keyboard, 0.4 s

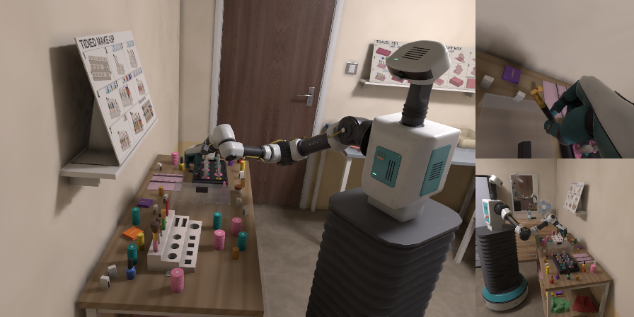R -141 588 1233, -11 99 11, -90 -14 42, 0, tips 15 36 124, 17 57 126, 7 44 65, -10 43 58, -21 41 53. Base. Camera 751, 3 39 92, 100 -8 0

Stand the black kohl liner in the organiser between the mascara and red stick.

> a20 r8 s75 k14 e14 j14 thumb 1 2 -1 index 0 -1 -1 middle 0 0 1
